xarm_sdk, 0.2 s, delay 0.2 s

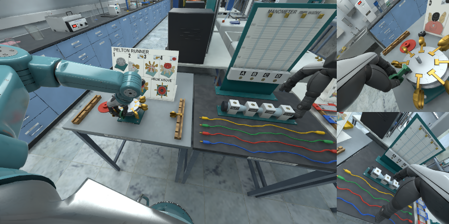R 497 -222 1148, 0 0 -100, 100 0 0, 96, tips 15 -12 123, 21 106 124, 4 106 125. L 415 361 949, 6 1 -100, 18 -98 0, 3, tips 15 -39 124, 21 -57 125, 3 -57 125. Base. Camera 142 27 1365, 64 23 -74, 34 -94 0
right.set_servo_cartesian([496.5, -222.1, 1147.5, -180.0, 0.0, 89.9])
right.set_gripper_position(850)
right.move_thumb(15.0, -12.0, 123.1)
right.move_index(21.2, 105.6, 124.3)
right.move_middle(4.1, 106.3, 125.3)
left.set_servo_cartesian([415.4, 360.9, 949.2, 180.0, -3.6, 10.1])
left.set_gripper_position(28)
left.move_thumb(15.4, -38.9, 123.5)
left.move_index(21.2, -57.0, 124.6)
left.move_middle(3.4, -57.1, 125.4)
base.move(0.0, 0.0, 0.0)

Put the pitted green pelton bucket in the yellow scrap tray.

right.set_servo_cartesian([496.6, -222.1, 1147.5, -180.0, 0.0, 89.9])
left.set_servo_cartesian([415.8, 361.3, 968.0, 180.1, -1.6, 9.6])
left.set_gripper_position(0)
left.move_thumb(17.4, -53.4, 118.3)
left.move_index(20.2, -48.5, 121.5)
left.move_middle(4.2, -49.1, 121.4)
base.move(-0.1, -0.1, 0.0)
